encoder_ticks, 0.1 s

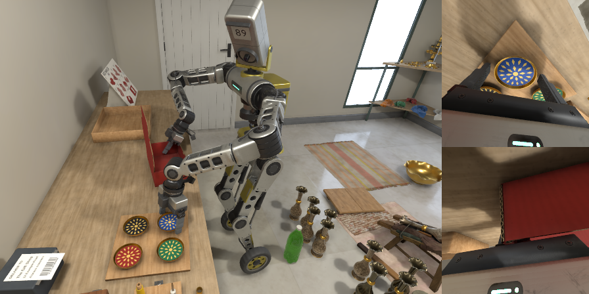R joints 80 27 -110 114 -145 76 -80, 449 -64 29, 58 1 -82, -4 100 -2, 9. L joints 92 60 -114 85 -95 60 -132, 501 392 31, 17 6 -98, -35 94 0, 100. Torso joints 444. Base. Camera 556 1011 706, -30 -80 -53, -94 33 3
2961,2350,797,3343,398,2910,1134,9,3093,2729,748,3012,969,2735,544,100,444,0,0,2048

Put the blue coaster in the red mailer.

2953,2340,786,3337,378,2920,1144,7,3094,2729,747,3012,970,2736,547,74,444,0,0,2048
